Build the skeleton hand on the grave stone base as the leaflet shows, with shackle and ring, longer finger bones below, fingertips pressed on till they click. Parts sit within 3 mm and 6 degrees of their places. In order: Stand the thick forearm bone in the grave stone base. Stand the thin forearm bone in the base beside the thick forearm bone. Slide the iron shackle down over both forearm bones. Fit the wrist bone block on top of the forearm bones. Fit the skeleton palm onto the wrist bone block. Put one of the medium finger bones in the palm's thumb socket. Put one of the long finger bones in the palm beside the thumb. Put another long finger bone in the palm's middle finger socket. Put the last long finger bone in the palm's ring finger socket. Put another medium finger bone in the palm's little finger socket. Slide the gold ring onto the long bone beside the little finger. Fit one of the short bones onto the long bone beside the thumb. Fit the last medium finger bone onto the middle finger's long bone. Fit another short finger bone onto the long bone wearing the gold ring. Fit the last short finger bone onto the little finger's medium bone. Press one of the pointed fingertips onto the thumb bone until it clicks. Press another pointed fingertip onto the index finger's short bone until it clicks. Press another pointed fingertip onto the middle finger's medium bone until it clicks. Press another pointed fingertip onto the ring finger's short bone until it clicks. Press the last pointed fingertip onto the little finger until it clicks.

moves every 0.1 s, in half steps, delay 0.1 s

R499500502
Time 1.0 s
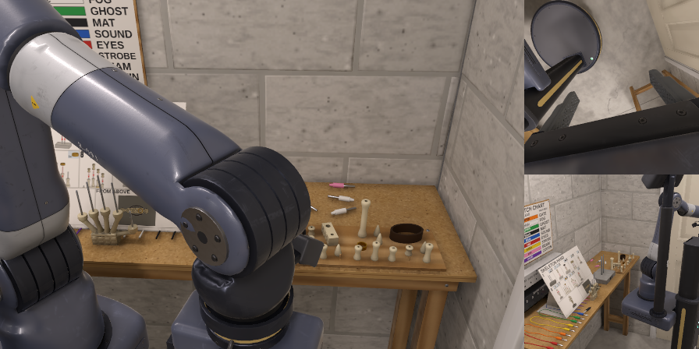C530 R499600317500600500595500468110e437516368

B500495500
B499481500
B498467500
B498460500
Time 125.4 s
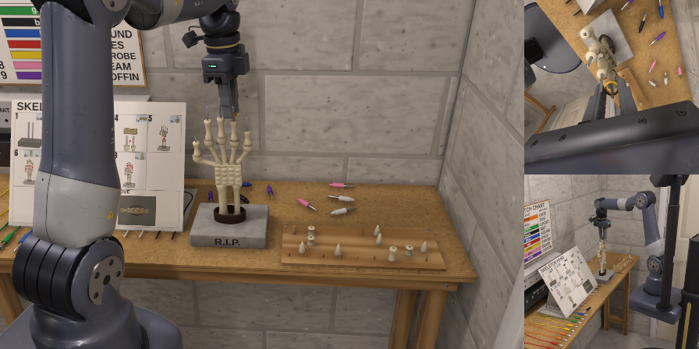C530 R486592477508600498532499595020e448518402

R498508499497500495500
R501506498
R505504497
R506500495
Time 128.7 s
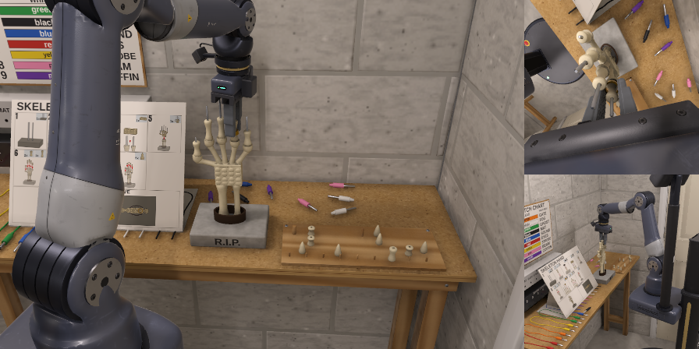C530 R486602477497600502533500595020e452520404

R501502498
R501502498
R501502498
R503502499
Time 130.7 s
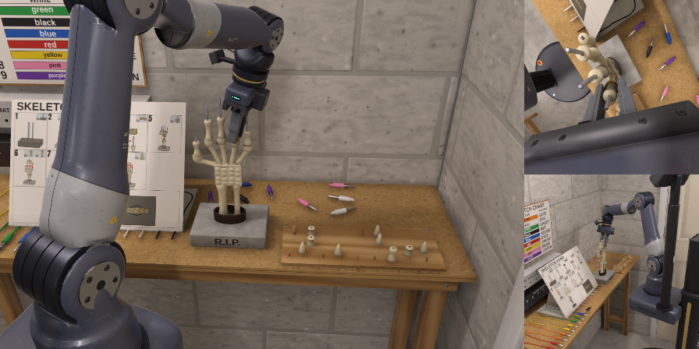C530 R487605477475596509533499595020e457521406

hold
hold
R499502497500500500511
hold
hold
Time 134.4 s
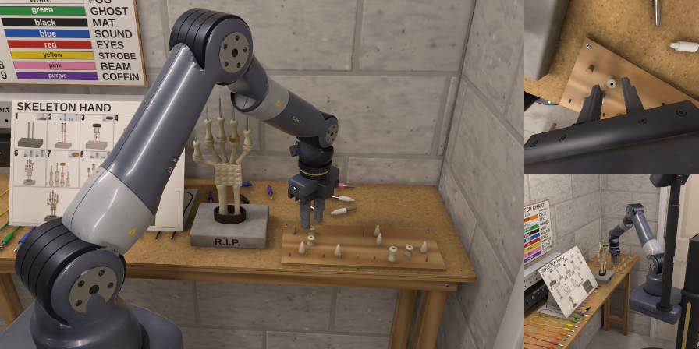C530 R529655470500600500575500566031e484543424

hold
hold
R499510497500502500495
R499520497
R499526497500500500500
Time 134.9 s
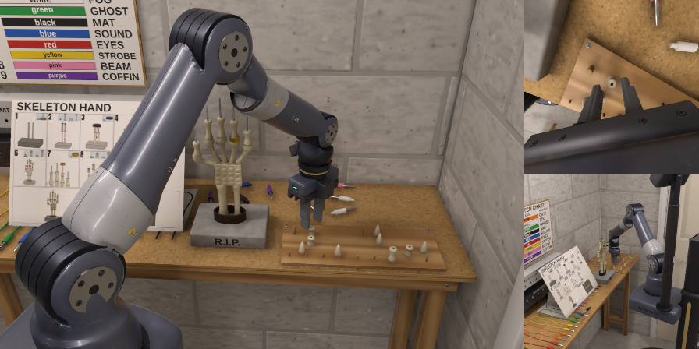C530 R529656470500600500576500566026e484543424

R500526500
R500522500
R500514500
R499506497
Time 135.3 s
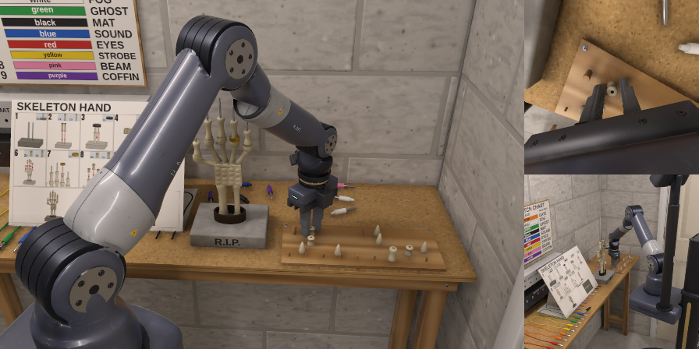C530 R529661471499600500576500566026e485546426

R499502497
hold
hold
R499498497500500500474
hold
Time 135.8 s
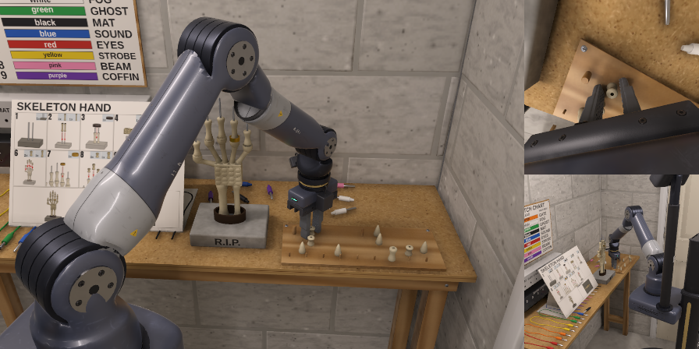C530 R529662471500600500576500566026e486547426

hold
hold
hold
hold
R500492500
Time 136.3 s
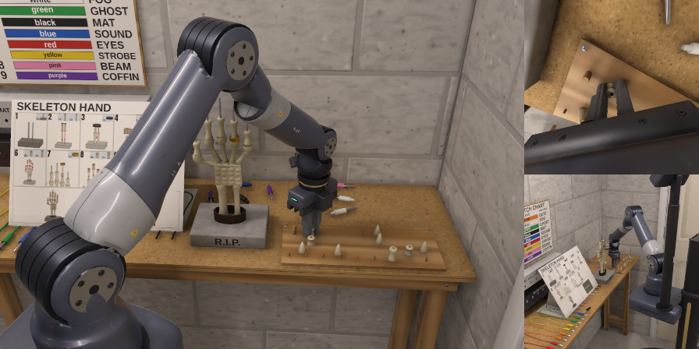C530 R529662470500600500576500566015e486547426

R500480500
R498458499
R499434497
R496414499500496500500
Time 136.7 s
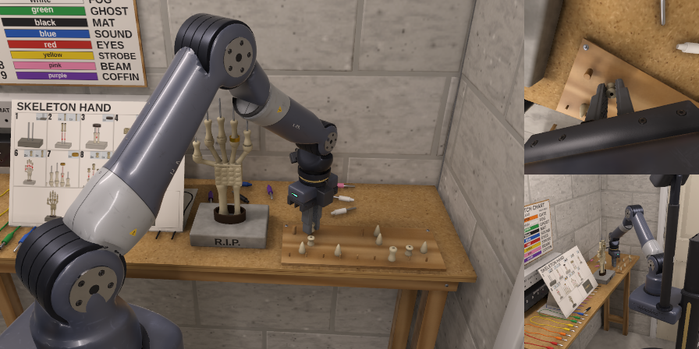C530 R529658471500600500576500566015e484544425

R492400500500492500500
R485394500500490500500
R479394502500490500500
R472396502499488502500
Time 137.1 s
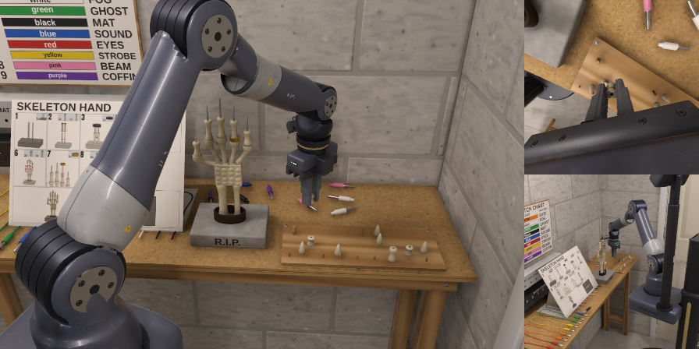C530 R527638471500600501572500569015e477535418

R468400503499486502500
R461402505500486500500
R452404506500486500500
R446406506500484500500
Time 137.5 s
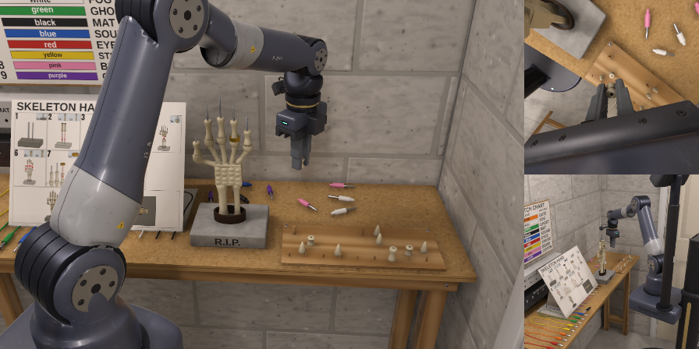C530 R520616472500600501565500576015e468527412

R444412506500484500500
R437416506499486502500
R431420508499486502500
R426424510500486500500
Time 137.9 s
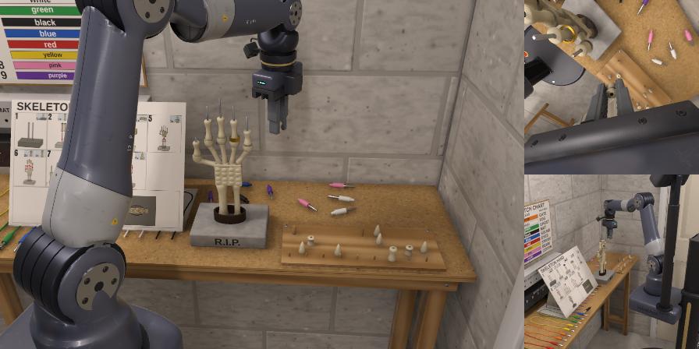C530 R508596473500600500556500583015e459522406

R419430511500486500500
R415440509499486502500
R409448511499488502500
R413468511499490502500
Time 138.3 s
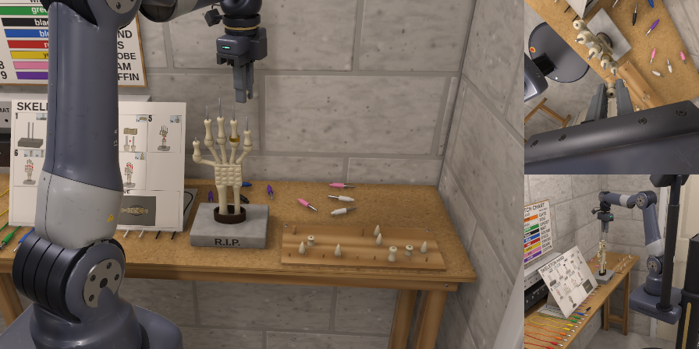C530 R493583475500600500548500588015e451518401

R422492509502492501500
R441512507502494501500
R470522503
R491520501
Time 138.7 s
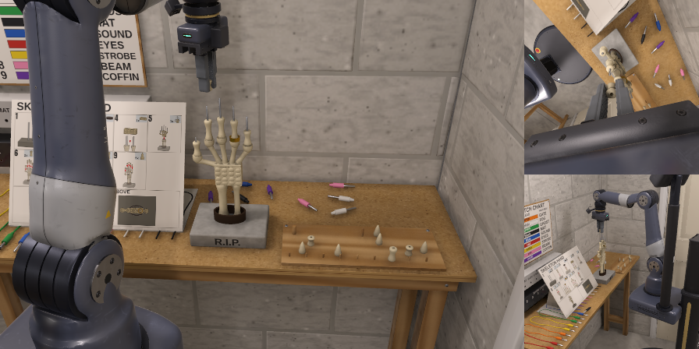C530 R474579478500600501541499591015e445517398

R499510497499500502500
hold
hold
hold
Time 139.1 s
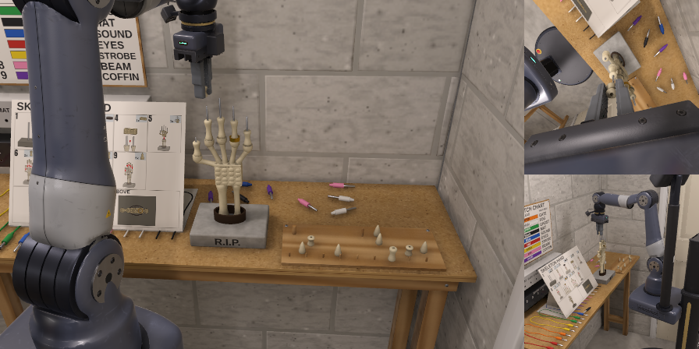C530 R472581478499600500541500591015e445517399

hold
hold
R503500499
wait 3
R505508497
R507518498
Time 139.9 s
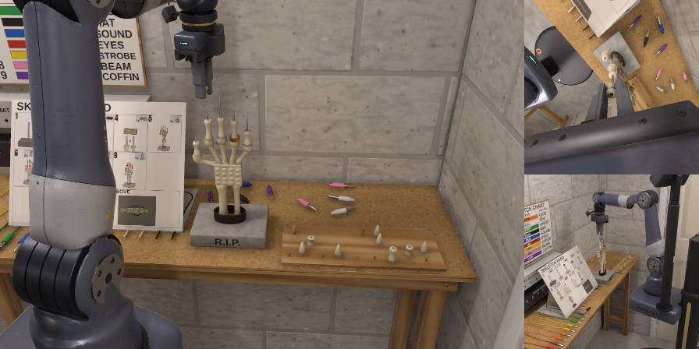C530 R473582478499600500541500591015e445517399

R505518497
R501514498
R501510498
R501510498
